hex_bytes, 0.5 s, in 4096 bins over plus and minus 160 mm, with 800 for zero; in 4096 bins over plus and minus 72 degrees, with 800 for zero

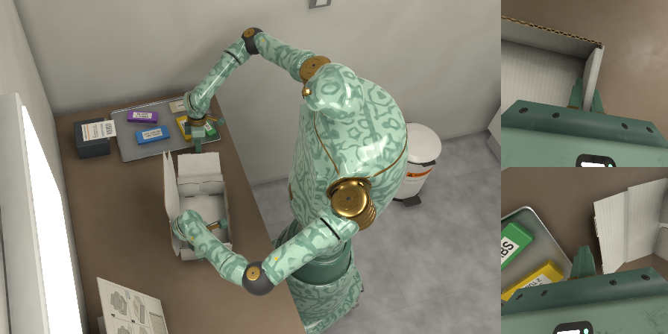R -101 1674 1272, 2 97 -23, 12 -23 -96, 0. L -24 1679 855, 38 92 4, 12 0 -99, 9. Base. Camera 1705, 4 81 58, 100 -5 0

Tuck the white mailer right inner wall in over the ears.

7FE8198737F78057FEFF0800800800800800800FFF800800800
